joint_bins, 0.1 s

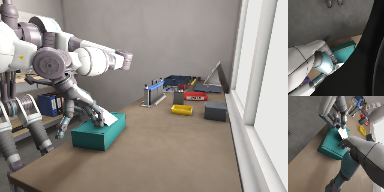R joints 120 41 -113 106 98 -44 -42, 673 -72 97, 21 -18 -96, -11 97 -20, 119, tips 21 -29 142, 30 147 143, 6 146 144. L joints 95 34 -89 129 45 -98 -59, 591 66 123, 83 34 -44, 34 32 88, 0, tips 21 -51 152, 25 -66 154, 9 -56 78. Torso joints 472. Base. Camera 1136 -410 364, -50 83 -26, 86 52 0

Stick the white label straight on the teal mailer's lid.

128 128 128 128 128 128 128 255 128 128 128 128 127 128 128 128 128 128 128 128 128 128 128 128 0 128 129 129 128 127 129 128 128 128 128 128 128 128
